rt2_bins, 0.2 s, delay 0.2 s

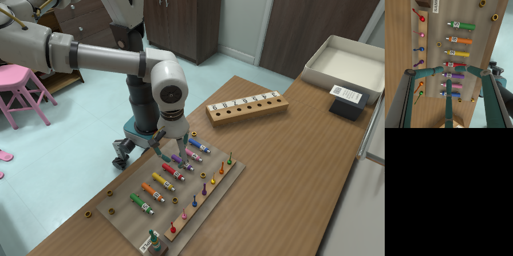R 486 -445 122, 0 0 -100, -82 57 0, 35, tips 0 -23 200, 21 13 200, -21 13 200. Base. Camera 724 -790 724, -31 60 -74, 89 45 -1

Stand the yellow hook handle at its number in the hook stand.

0 128 118 114 128 126 148 210 128 124 130 131 130 130 125 130 130 128 128 128
